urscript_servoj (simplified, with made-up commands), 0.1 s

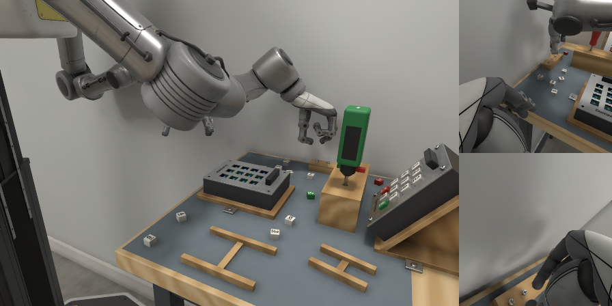R joints 45 16 -62 79 6 -76 79, 711 -22 960, 9 -2 -100, 98 -16 9, 6, tips 17 34 122, 18 66 124, 7 47 80, -11 44 71. L joints -12 29 -48 135 -8 -62 78, 377 76 980, 5 -59 -81, -98 -17 6, 104, tips 9 10 133, 25 -112 135, 6 -113 135, -11 -113 131. Torso joints 920. Base. Camera 361 -742 1230, 15 92 -36, 99 -16 1
right: servoj([0.7897, 0.2803, -1.0839, 1.3723, 0.0985, -1.3202, 1.3803])
right: rq_move(240)
right: set_thumb([0.017, 0.034, 0.122])
right: set_index([0.018, 0.066, 0.124])
right: set_middle([0.007, 0.047, 0.080])
right: set_ring([-0.011, 0.044, 0.071])
left: servoj([-0.2144, 0.5066, -0.8311, 2.3646, -0.1401, -1.0767, 1.3592])
left: rq_move(0)
left: set_thumb([0.009, 0.010, 0.133])
left: set_index([0.025, -0.112, 0.135])
left: set_middle([0.006, -0.113, 0.135])
left: set_ring([-0.011, -0.113, 0.131])
set_torso([0.920])
set_base([0.000, 0.000, 0.0000])

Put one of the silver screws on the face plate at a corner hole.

right: servoj([0.7932, 0.2606, -1.0989, 1.3092, 0.0826, -1.2504, 1.3800])
right: rq_move(255)
right: set_thumb([0.017, 0.038, 0.121])
right: set_index([0.019, 0.060, 0.122])
right: set_middle([0.007, 0.047, 0.079])
right: set_ring([-0.011, 0.044, 0.070])
left: servoj([-0.2148, 0.5070, -0.8311, 2.3650, -0.1396, -1.0757, 1.3591])
set_base([0.000, 0.000, 0.0001])
